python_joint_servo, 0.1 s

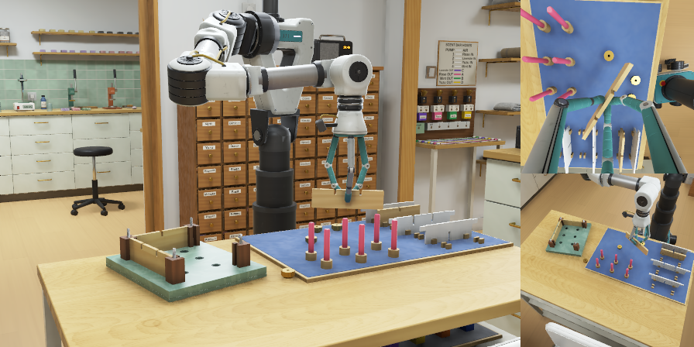R joints 63 47 -75 122 70 -96 -70, 487 -160 872, 0 -2 -100, -79 62 -1, 3, tips 0 -12 199, 4 3 199, -5 4 199. Torso joints 387. Base. Camera 1464 -1134 1145, -80 58 -16, 59 81 0
arm.servo_j([1.091, 0.813, -1.308, 2.131, 1.217, -1.672, -1.220])
arm.gripper.move(0.003)
arm.move_thumb(0.000, -0.012, 0.199)
arm.move_index(0.004, 0.003, 0.199)
arm.move_middle(-0.005, 0.004, 0.199)
torso.move(0.387)
base.move(0.000, 0.000, 0.000)

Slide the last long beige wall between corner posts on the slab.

arm.servo_j([1.067, 0.981, -1.255, 2.163, 1.260, -1.650, -1.160])
arm.gripper.move(0.000)
arm.move_thumb(0.000, 0.000, 0.196)
arm.move_index(-0.006, -0.006, 0.194)
arm.move_middle(0.004, -0.004, 0.195)
